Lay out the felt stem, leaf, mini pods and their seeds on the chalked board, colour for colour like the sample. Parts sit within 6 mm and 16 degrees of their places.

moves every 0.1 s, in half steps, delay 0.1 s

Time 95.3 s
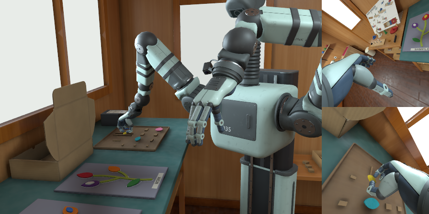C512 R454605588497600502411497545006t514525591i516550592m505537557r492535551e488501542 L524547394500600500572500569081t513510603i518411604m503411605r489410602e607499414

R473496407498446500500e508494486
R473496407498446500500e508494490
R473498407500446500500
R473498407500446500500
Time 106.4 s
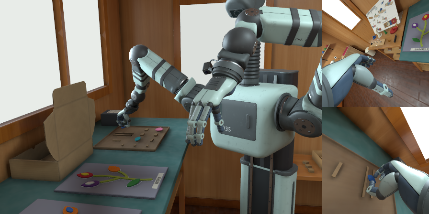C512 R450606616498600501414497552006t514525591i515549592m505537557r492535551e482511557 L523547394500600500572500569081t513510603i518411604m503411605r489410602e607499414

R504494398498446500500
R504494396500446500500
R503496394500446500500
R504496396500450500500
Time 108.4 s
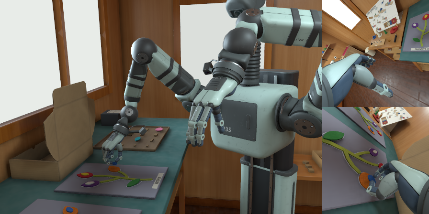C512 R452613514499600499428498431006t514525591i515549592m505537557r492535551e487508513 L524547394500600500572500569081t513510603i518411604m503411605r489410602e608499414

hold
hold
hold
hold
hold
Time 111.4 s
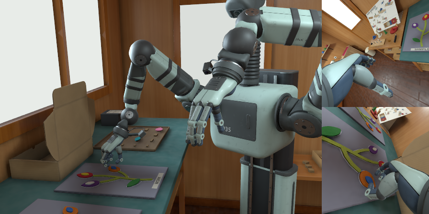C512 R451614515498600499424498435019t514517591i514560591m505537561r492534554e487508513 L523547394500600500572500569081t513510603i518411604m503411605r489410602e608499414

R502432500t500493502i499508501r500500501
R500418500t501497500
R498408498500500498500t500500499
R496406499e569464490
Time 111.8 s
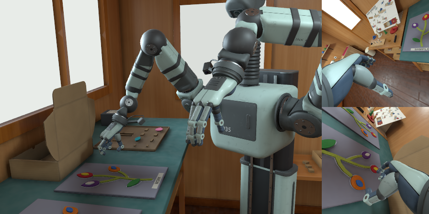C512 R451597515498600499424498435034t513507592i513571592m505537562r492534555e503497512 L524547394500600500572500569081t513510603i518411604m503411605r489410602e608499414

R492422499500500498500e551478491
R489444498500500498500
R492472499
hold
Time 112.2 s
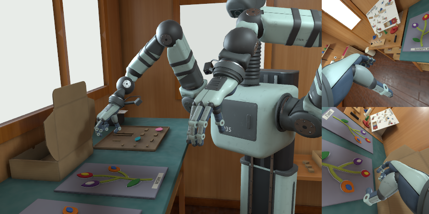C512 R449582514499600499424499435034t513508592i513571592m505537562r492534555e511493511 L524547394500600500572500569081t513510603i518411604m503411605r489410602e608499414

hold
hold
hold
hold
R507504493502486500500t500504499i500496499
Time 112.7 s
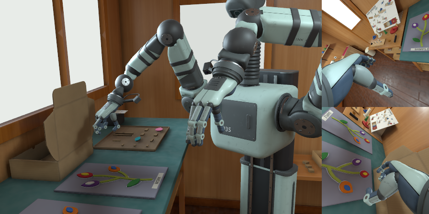C512 R449582514500600499424499435034t513508592i513571592m505537562r492534555e511493511 L524547394500600500572500569081t513510603i518411604m503411605r489410602e608499414

R512512486502472500500t501505498i501495499
R518522476500458500500
R523528469500448500500t500503500i500496500
R524530465502444500500t500501500i500499500
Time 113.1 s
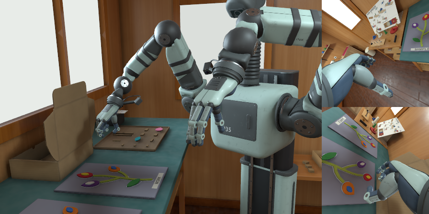C512 R452585510500600500442500418026t513513590i513566591m505537562r492534555e505494514 L524547394500600500572500569081t513510603i518411604m503411605r489410602e608499414

R526530463502444500500t500502500i500498500m500500498r500500498
R528528461502444500500m500499500r500500501
R528528461500444500500i500498500r500500501
R529530460500444500500t500501500i500497499m500500499r500500499e468530479
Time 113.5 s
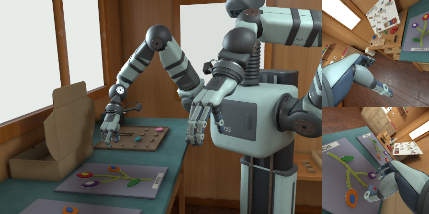C512 R457592502500600502482502402023t513515590i513564592m505536562r492534555e498498513 L524547394500600500572500569081t513510603i518411604m503411605r489410602e608499414

R530530462502442500500i500499500m500501500r500501500e473524485
R529528460502442500500r500500501e479518494
R528528461500444500500i500501500m500500501r500500501
R528530463500444500500
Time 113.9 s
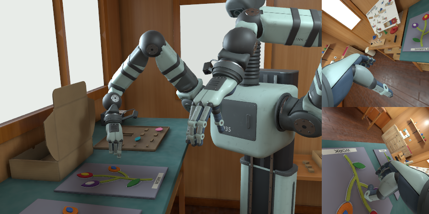C512 R463599493499600502526502403022t513515590i514562591m505537562r492534556e493503510 L524547394500600500572500569081t513510603i518411604m503411605r489410602e608499414

R528530463502444502500
R526534463502444502500e486528476
R524538465500446500500e482530479
R517536479500456500500
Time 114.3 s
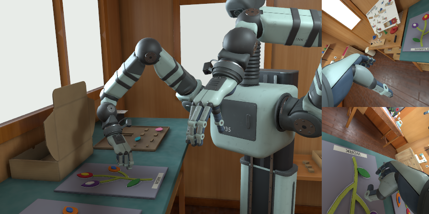C512 R469606484497600503564504423022t513515590i514563591m505537562r492534556e490510504 L524547394500600500572500569081t513510603i518411604m503411605r489410602e608499414

R510530490500470500500
R505518495500484502500
hold
hold
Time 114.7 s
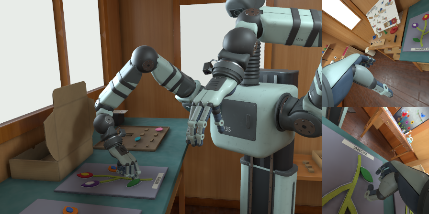C512 R470612481496600502578504438022t513515590i514563591m505537562r492534556e489514500 L523547394500600500572500569081t513510603i518411604m503411605r489410602e608499414

hold
R511502504497502496500
R519506505495502493500
R517514505
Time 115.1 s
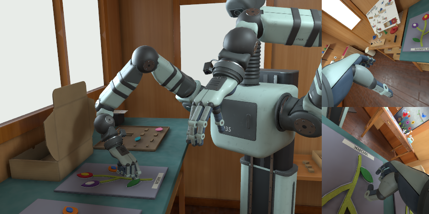C512 R472612482498600501577502437022t513515590i514563591m505537562r492534556e488514501 L524547394500600500572500569081t513510603i518411604m503411605r489410602e608499414

R511518504498500498500
R506518501
R504514501
R502510502
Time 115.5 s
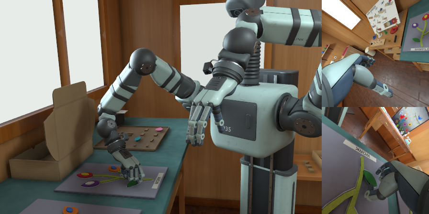C512 R474616482500600500577500437022t513515590i514563591m505537562r492534556e487516500 L524547394500600500572500569081t513510603i518411604m503411605r489410602e608499414

R500508502
hold
hold
hold
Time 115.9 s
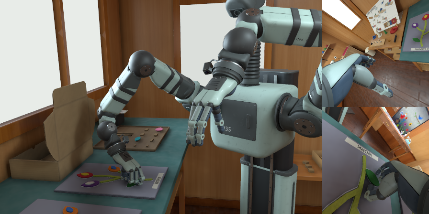C512 R474618482500600500577500437022t513516590i514563591m505537562r492534556e486518500 L524547394500600500572500569081t513510603i518411604m503411605r489410602e608499414

Rt500503500i500497500
Rt501505500i501495500
hold
Ri501496500
Rt500502500i500496500
Rt500502500i500496501
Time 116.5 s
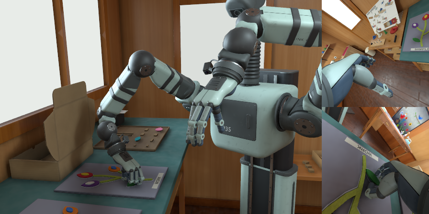C512 R474618482500600500577500437015t514520590i515558591m505537562r492534556e486518500 L524547394500600500572500569081t513510603i518411604m503411605r489410602e608499414

Rt500503500i500496501
Rt500499500i500499500
Rt500501499i500498498m500500499r500500498
Rm500500497
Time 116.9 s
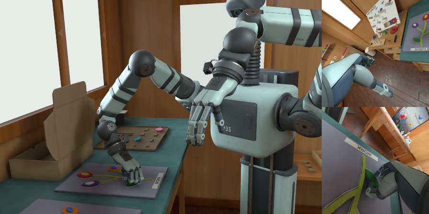C512 R474618482500600500577500437012t514521591i514555592m505537562r492534556e486517500 L524547394500600500572500569081t513510603i518411604m503411605r489410602e608499414

Rt501503499i501497499r500500497
R502496502m500500497
Rt500502500m500500497r500500498
R502496500i500496499r500501498
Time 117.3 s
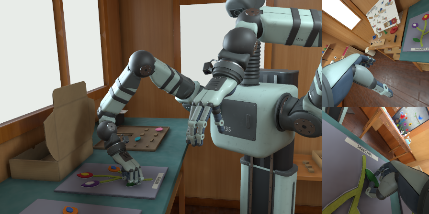C512 R474618482500600500577500437011t515522590i515555592m505537558r492534552e486517500 L524547394500600500572500569081t513510603i518411604m503411605r489410602e608499414

R502496500
hold
hold
R502490502
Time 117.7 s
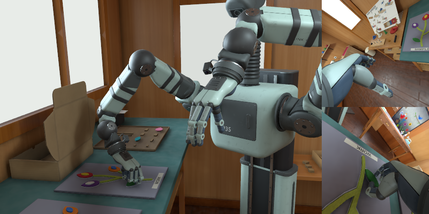C512 R474617482500600500577500437011t514522591i514555592m505537557r492535551e487517500 L524547394500600500572500569081t513510603i518411604m503411605r489410602e608499414

R502482502500502498500
R502472502500504498500
R502470500500508500500
R502490498498514498500
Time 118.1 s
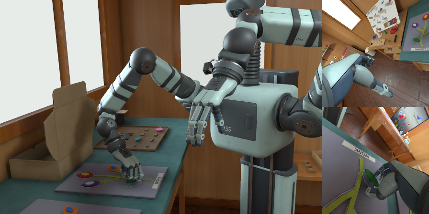C512 R474614482501600499576499436011t514522591i514555592m505537557r492535551e488515501 L524547394500600500572500569081t513510603i518411604m503411605r489410602e608499414

R502514498498516498500
R502516498498512498500
hold
R502500502500500500500
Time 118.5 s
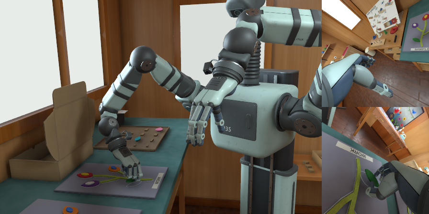C512 R474614481502600498569497428011t514522591i514555592m505537557r492535551e487514503 L524547394500600500572500569081t513510603i518411604m503411605r489410602e608499414

hold
R502500502
R502506502500492502500
R502510502500486502500
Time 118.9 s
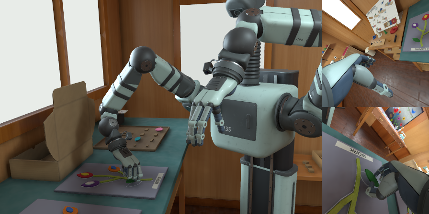C512 R474614481501600498570498429011t514522591i514555592m505537557r492535551e487515502 L524547394500600500572500569081t513510603i518411604m503411605r489410602e608499414

R502512500500490500500
R502512500500496500500
R502510502
R502506502
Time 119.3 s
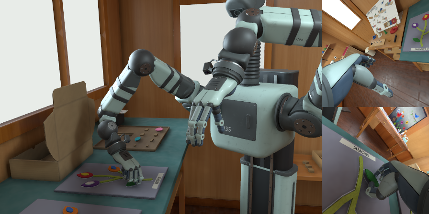C512 R474617481501600499574498433011t514522591i514555592m505537557r492535551e486517501 L524547394500600500572500569081t513510603i518411604m503411605r489410602e608499414

hold
hold
R500498502t499501500i500498499
R500496502t500501500i500500501
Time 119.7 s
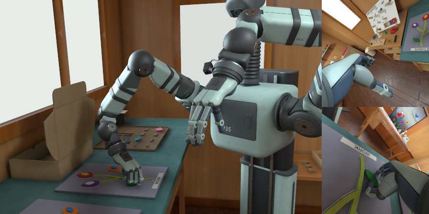C512 R474618481501600498574498433011t514522591i514555592m505537557r492535551e486517501 L524547394500600500572500569081t513510603i518411604m503411605r489410602e608499414

R502494502t500499500i500501500
R502494502
Rt500498500i500501499
R502494502t500498500i500502500
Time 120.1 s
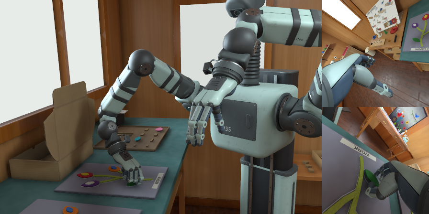C512 R474617481501600499574498433013t514521591i514556592m505537557r492535551e486517501 L524547394500600500572500569081t513510603i518411604m503411605r489410602e608499414

R502490502t499495500i499506500m500500502r500500501
R500482502t499492501i499508500m500500503r500499503
R499466504500502500500t498490500i499510499m500500504r500499504
R495450507500506500500t499491501i499509500m500500503
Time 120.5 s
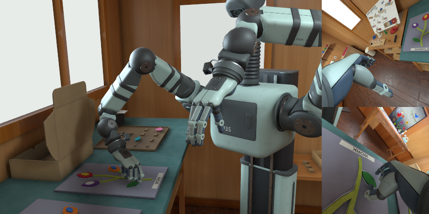C512 R474614481501600499574498433023t513514591i513563592m505537559r492534553e487515502 L524547394500600500572500569081t513510603i518411604m503411605r489410602e608499414

R488438512500512500500t500495501m500500502
R479430520500520500500r500500501
R467424532500532500500m500500501
R452424541500542500500
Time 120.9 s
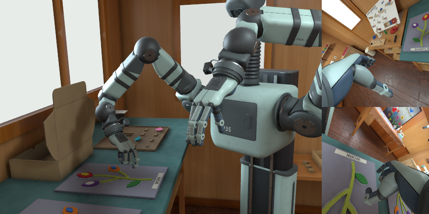C512 R469598486501600499562499422033t513508592i513570592m505536562r492534555e492504511 L524547394500600500572500569081t513510603i518411604m503411605r489410602e608499414

R445434546500550500500
R440446551500554500500
R438458554502554500500
R438468552502556502500
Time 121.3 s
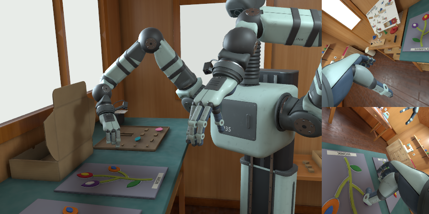C512 R455585496500600499528499404033t513508592i513570592m505536562r492534555e494498524 L524547394500600500572500569081t513510603i518411604m503411605r489410602e608499414

R438476552500556502500
R442484549500552500500
R449490544500546500500
R461496533502534502500
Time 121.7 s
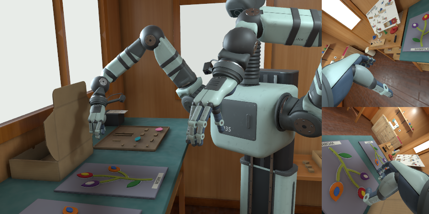C512 R442582507500600499488499401033t513508592i513570592m505536562r492534555e495496532 L524547394500600500572500569081t513510603i518411604m503411605r489410602e608499414

R481498518502520502500
hold
hold
hold
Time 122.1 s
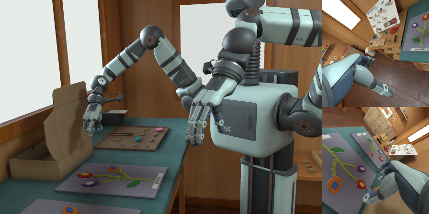C512 R439582509499600500479500402033t513508592i513570592m505536562r492534555e495496532 L524547394500600500572500569081t513510603i518411604m503411605r489410602e608499414

hold
hold
hold
R504498499
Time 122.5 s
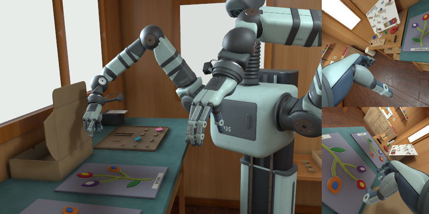C512 R439582509499600500479500402033t513508592i513570592m505536562r492534555e495496532 L524547394500600500572500569081t513510603i518411604m503411605r489410602e608499414

hold
hold
hold
hold
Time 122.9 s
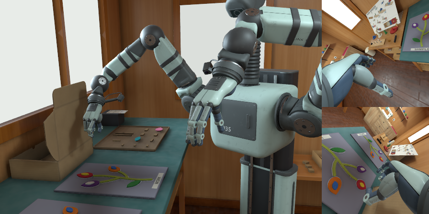C512 R440582509499600500479500402033t513508592i513570592m505536562r492534555e495496532 L524547394500600500572500569081t513510603i518411604m503411605r489410602e608499414

done
